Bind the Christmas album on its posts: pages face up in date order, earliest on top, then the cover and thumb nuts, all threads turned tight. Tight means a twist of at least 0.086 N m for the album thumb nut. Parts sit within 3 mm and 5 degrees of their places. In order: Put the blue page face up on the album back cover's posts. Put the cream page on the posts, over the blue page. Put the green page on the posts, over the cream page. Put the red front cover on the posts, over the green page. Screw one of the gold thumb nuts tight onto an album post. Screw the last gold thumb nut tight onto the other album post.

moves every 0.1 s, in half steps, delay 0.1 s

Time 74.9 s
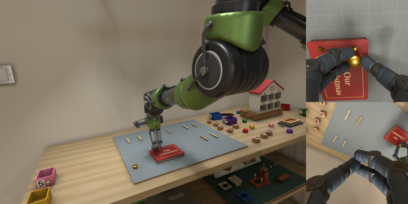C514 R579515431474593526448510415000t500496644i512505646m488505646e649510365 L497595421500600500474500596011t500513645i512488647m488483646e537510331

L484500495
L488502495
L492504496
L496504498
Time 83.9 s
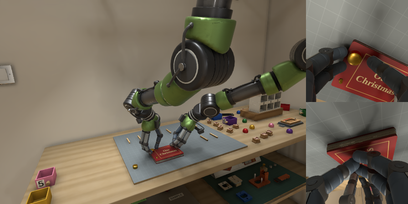C514 R519597426440579484520495402000t500495644i512503644m488504646e620507381 L495597420500600499556501583027t500523646i512478647m488478646e531509339

L500498502502378502500
L500498502504392502500
L500498502504412502500
L500498500504432502500
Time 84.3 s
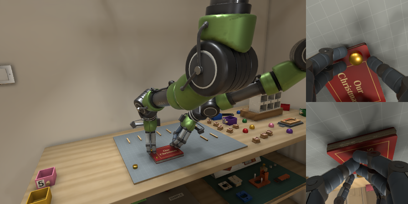C514 R519597426440579484520495402000t500495644i512503644m488504646e620507381 L495597420500600499491501600027t500523646i512478647m488478646e536510333

L500500500502458500500
L502500498
hold
hold
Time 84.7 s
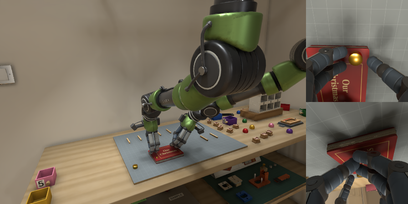C514 R519597426440579484520495402000t500495644i512503644m488504646e620507381 L494597421500600500467500594027t500523646i512478647m488478646e536510332

hold
hold
Lt500494500i500506500m500505500
hold
Lt500494500i500506500m500505500
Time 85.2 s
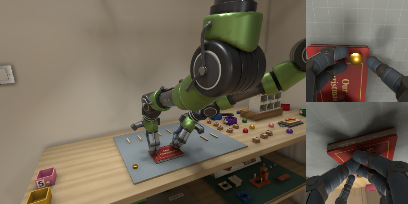C514 R519597426440579484520495402000t500495644i512503644m488504646e620507381 L494597420500600500467500594020t500519646i512482647m488481647e537510332

Lt500494499i500506499m500505500
Lt500494499i500506499m500505500
Lt500499500i500501500m500505500
Lm500505500
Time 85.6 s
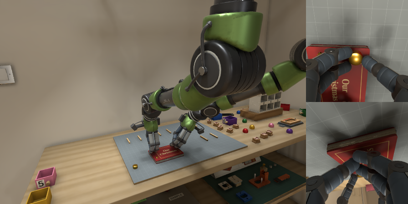C514 R519597426440579484520495402000t500495644i512503644m488504646e620507381 L494597420500600500467500594013t500515646i512485647m488487647e536510332

Lm500505500
Lt500496499i500504499m500501500
Lt500492497i500506498m500502498
Lm500502498
Lm500503498
L500500498500504500500t500494498
L498500498500512500500i500506498
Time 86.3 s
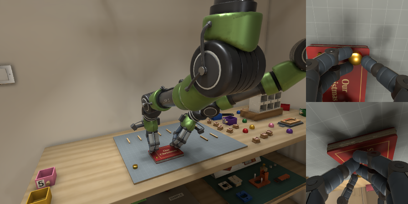C514 R519597426440579484520495402000t500495644i512503644m488504646e620507381 L494597421500600500468500595011t500514645i512485647m488488646e536510332

L498500498500518500500
L498500500500524500500m500504499
L500498500500538500500t500493498i500507498
L500498500500562500500t500492497i500507497m500505498
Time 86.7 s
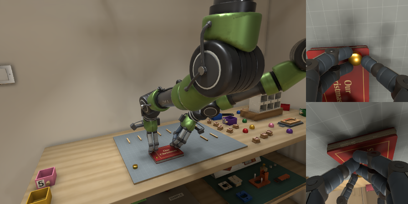C514 R519597426440579484520495402000t500495644i512503644m488504646e620507381 L494597421500600500478500597011t500514645i512485647m488488646e536510332

L502498500500588500500
L502498500500612500500
L502498500502626500500
L502498498502634500500
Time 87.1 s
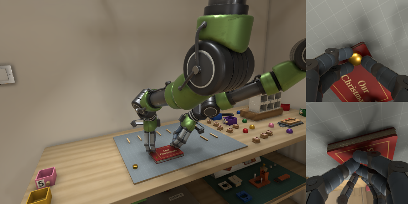C514 R519597426440579484520495402000t500495644i512503644m488504646e620507381 L495597420499600499537502593010t500514645i512486647m488489646e532509337

L502498498502638498500
L502498498502640498500
L502498496500640498500
L502498496498640498500
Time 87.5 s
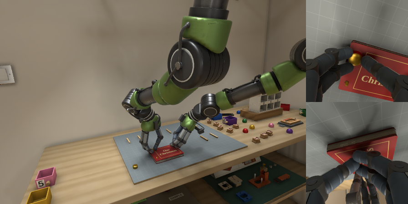C514 R519597426440579484520495402000t500495644i512503644m488504646e620507381 L495598420498600500592501539010t500514645i512486647m488488646e524507348

L502498496498640498500
L502498496498640498500
L500498496498640498500
Ri500501502 L500498496496640500500
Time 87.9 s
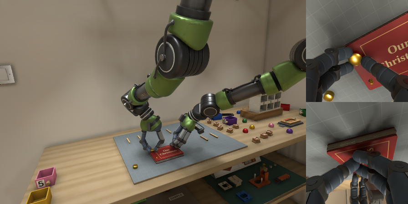C514 R519597426440579484520495402000t500495644i512503644m488504646e620507381 L495598419499600501595501470010t500514645i512485647m488488646e520503357

L500496496496640500500
L500496496496640500500
L500498496498640500500
L500498498498640500500
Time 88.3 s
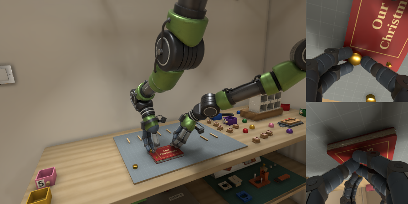C514 R519597426440579484520495402000t500495644i512503645m488504646e620507381 L494597419500600501535501406010t500513645i512485647m488488646e520499367

L500498498498640502500
L500498498498640502500
L500498498498640502500
L500498498498640502500
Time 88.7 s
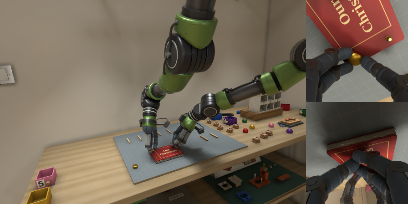C514 R519597426440579484520495402000t500495644i512503645m488504646e620507381 L494597419500600501466501406010t500514645i512485647m488488646e525501364

L500498498498640502500
Ri500502501 L500498498500640502500
L500498500500640502500
L500498500500640504500
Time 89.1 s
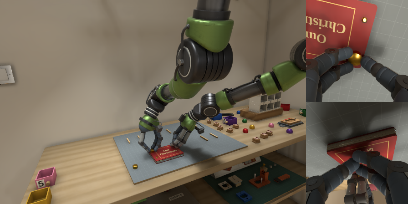C514 R519597426440579484520495402000t500495644i512503644m488504646e620507381 L494597420501600500405501469010t500514645i512486647m488488646e532507349

L500498500500640504500
L500498500502636502500
L500498500502628502500
L500498500504616502500
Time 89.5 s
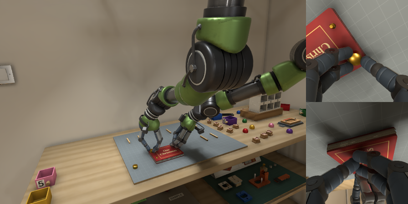C514 R519597426440579484520495402000t500495644i512503644m488504646e620507381 L494597420501600499411502545010t500514645i512486646m488488646e535509337

L500500500504600502500
L500500498504580502500
L500498498502556502500
hold
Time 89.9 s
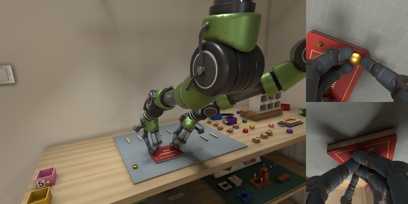C514 R519597426440579484520495402000t500495644i512503644m488504646e620507381 L494597420500600499443500582010t500514645i512486646m488488646e537510333

hold
L498500498502504500500
hold
hold
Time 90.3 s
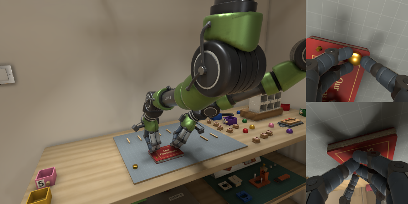C514 R519597426440579484520495402000t500495644i512503644m488504646e620507381 L494597420500600500448500585009t500513645i512486646m488488646e537510332

hold
L500498498500494500500t500495498i500505498m500504499
L500498498500488500500t500498500i500502500m500501500
L498498500500478500500t500501500i500499500m500499500
L496498500500468500500t500502500i500498500m500498500
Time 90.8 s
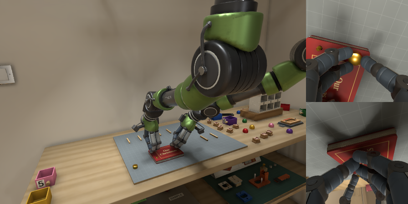C514 R519597426440579484520495402000t500495644i512503644m488504646e620507381 L494597420500600500445500583011t500514646i512485647m488488646e537510332

L496498500500448500500t500503500i500496500m500497500
L498498498500426500500t500504500i500496500m500496500
L498498498500402502500t500506500i500495500m500493500
L498496498500382502500t500505500m500493500
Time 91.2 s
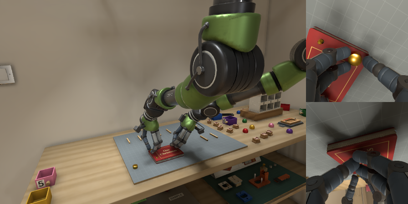C514 R519597426440579484520495402000t500495644i512503644m488504646e620507381 L494597420501600500421501561018t500518645i512481647m488483646e536510335

L498496498502370502500m500496500
L500496498502364502500t500502500
L500498496500362502500
L502498496500362502500
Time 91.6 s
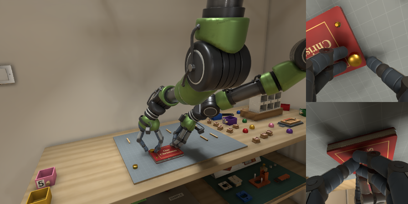C514 R519597426440579484520495402000t500495644i512503644m488504646e620507381 L493597419501600501400501492027t500522646i512479647m488478647e533508346

L502498496498362500500
L504498496498362500500
L504498496498362500500
L504498496498360500500
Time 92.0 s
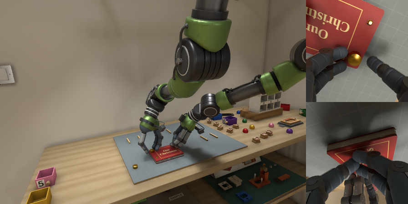C514 R519597426440579484520495402000t500495644i512503644m488504646e620507381 L494597419500600501437501423027t500523646i512479647m488478647e528504359

L504498498500362498500
L504498498500362498500
L504498498500362498500
L504498498498362498500
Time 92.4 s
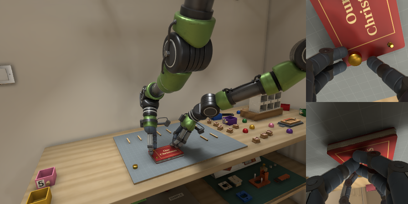C514 R519597426440579484520495402000t500495644i512503644m488504646e620507381 L494597419499600501512501401027t500523646i512479647m488478647e522500366

L504496500498362498500
L504498500500362498500
L504498500500362498500
L504498500500362498500
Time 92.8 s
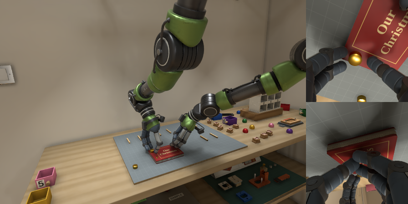C514 R519597426440579484520495402000t500495644i512503644m488504646e620507381 L495597419499600500580501440027t500523646i512479647m488478647e519501362

L502496502500362498500
L502498502500362500500
L502498502502362500500
L502498502502360500500
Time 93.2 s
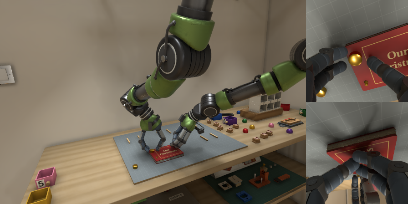C514 R519597426440579484520495402000t500495644i512503644m488504646e620507381 L495597420499600499599501516027t500523646i512479647m488478647e523505351

L502498502502360500500
L500498502502362500500
L498498502502364500500
L498498502502368500500
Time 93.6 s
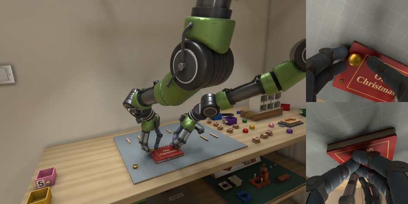C514 R519597426440579484520495402000t500495644i512503644m488504646e620507381 L495597420500600499557501582027t500523646i512479647m488478647e531509339

L500498500504378502500
L500498500504392502500
L500498500504412502500
L500500500504432500500
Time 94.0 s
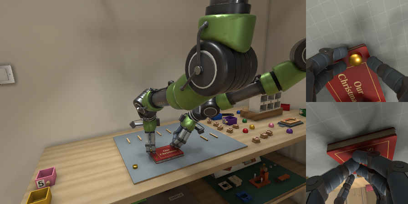C514 R519597426440579484520495402000t500495644i512503644m488504646e620507381 L494597420500600499498501600027t500523646i512479647m488478647e535510334

L502500500502458500500
hold
hold
hold
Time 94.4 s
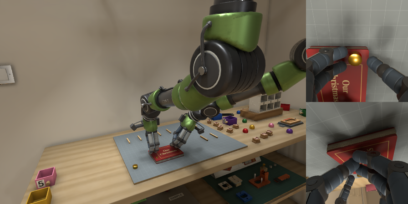C514 R519597426440579484520495402000t500495644i512503644m488504646e620507381 L494597420500600500467500595027t500523646i512479647m488478647e536510332

hold
hold
Lt500495500i500505500m500505500
hold
Lt500495500i500505500m500505500
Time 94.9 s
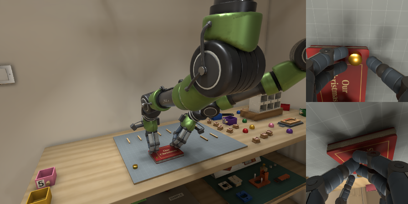C514 R519597426440579484520495402000t500495644i512503644m488504646e620507381 L494597420500600500467500594021t500519646i512482647m488481647e536510332

Lt500495500i500506500m500505500
Lt500495500i500505500m500505500
Lt500495500i500506500m500505500
Lt500499500i500502500m500501500
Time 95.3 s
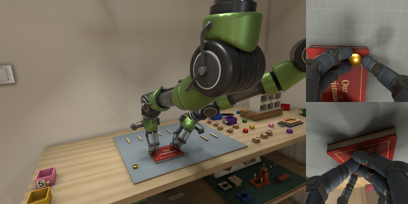C514 R519597426440579484520495402000t500495644i512503644m488504646e620507381 L494597420500600500467500595012t500515646i512486647m488486647e536510332

Lt500497498i500504498m500502499
Lt500493497i500506497m500505498
Lt500492497i500507497m500506498
L500500500500508500500m500506498
L502500500500524500500
L502500500500548500500
L502500500500570500500
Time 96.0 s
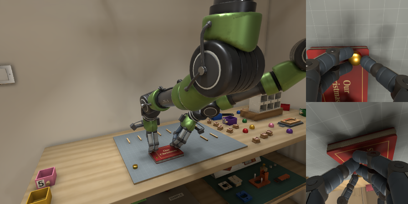C514 R519597426440579484520495402000t500495644i512503644m488504646e620507381 L494597420500600500479500598009t500513645i512487647m488487646e536510333

L502498500500592500500
L504498500500612500500
L504500498502626500500
L504500498502634498500t500496499i500505499m500503499
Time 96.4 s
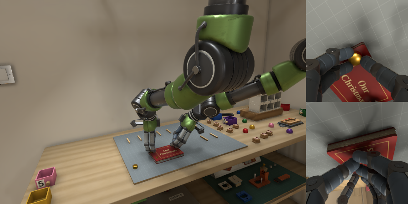C514 R519597426440579484520495402000t500495644i512503644m488504646e620507381 L494597420499600499537501593009t500513645i512487647m488488646e532509337

L504500496502638498500
L504498496500640498500
L504498496500640498500
L502500496498638498500t500494498i500506498
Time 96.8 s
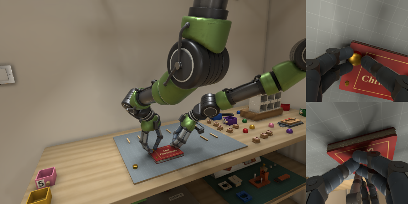C514 R519597426440579484520495402000t500495644i512503644m488504646e620507381 L495597420499600500593501538010t500514645i512486647m488487646e524506348

L502500494498638498500
L502498496498638498500
L502498496498638500500t500493497i500507497m500504498
L500500496498638500500
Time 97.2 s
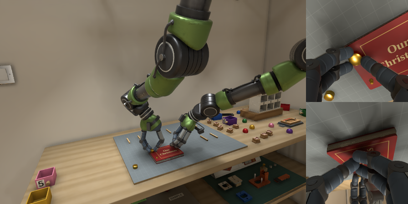C514 R519597426440579484520495402000t500495644i512503644m488504646e620507381 L495597419499600501591501459009t500513645i512487647m488487646e519501360

L500500496498638500500
L498500496498638500500t500495498i500506498
L498498496498638500500t500496499i500505498m500503499
L498498498498638500500
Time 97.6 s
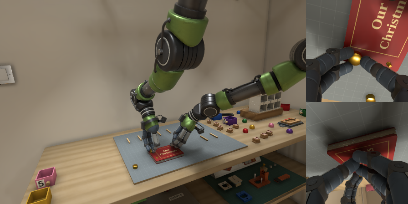C514 R519597426440579484520495402000t500495644i512503644m488504646e620507381 L494597419500600501534501406009t500513645i512487647m488487646e520499367

L498498498498638502500
L498500498500638502500
L498498500500640502500
L498498500498640502500
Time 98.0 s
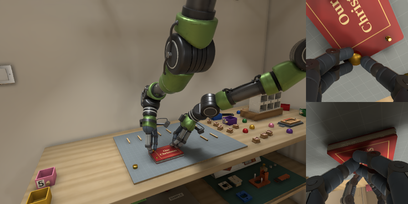C514 R519597426440579484520495402000t500495644i512503644m488504646e620507381 L494597419500600501466501406009t500513645i512487647m488487646e525501364

L498498500498638502500
L498500502500638502500
L498500502500638502500
L498498502500638502500
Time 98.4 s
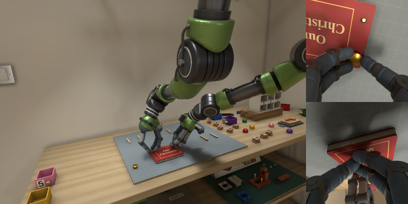C514 R519597426440579484520495402000t500495644i512503644m488504646e620507381 L493597419501600500405501469009t500513645i512487647m488488646e533507349

L500498502500638502500
L500498504502636500500
L500500504502628500500
L502500502502616502500
